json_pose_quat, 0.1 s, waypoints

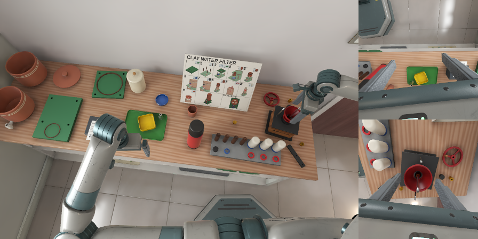R 589 -176 872, 0 0 -100, 94 -33 0, 95. L 363 563 994, 0 0 -100, 0 100 0, 128. Base. Camera 140 375 1827, 40 0 -92, -1 -100 0
{"right": {"position": [0.589, -0.176, 0.872], "rotation": [0.000, 0.816, 0.578, -0.002], "gripper": 0.095}, "left": {"position": [0.363, 0.563, 0.994], "rotation": [0.001, 0.000, -1.000, 0.001], "gripper": 0.128}, "base": [0.000, 0.000, 0.000]}

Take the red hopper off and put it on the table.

{"right": {"position": [0.589, -0.176, 0.851], "rotation": [-0.002, 0.819, 0.574, -0.002]}}
